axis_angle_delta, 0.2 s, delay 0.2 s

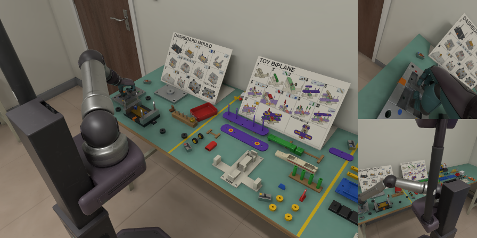R 525 544 19, 5 -1 -100, 100 -1 5, 7, tips 17 31 106, 18 63 108, 6 43 75, -10 40 66, -22 39 60. Base. Camera -234 -682 941, 53 57 -63, 69 -72 -8

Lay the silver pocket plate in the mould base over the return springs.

position: 0.0 0.0 -0.6; rotation: 0.62 -0.68 0.39 0.1; gripper: 0.3; thumb: 0.0 -0.2 0.0; index: 0.0 -0.8 0.0; middle: 0.0 0.0 0.0; ring: 0.0 0.1 0.0; little: 0.0 0.0 0.0
base: 0.0 0.0 0.0
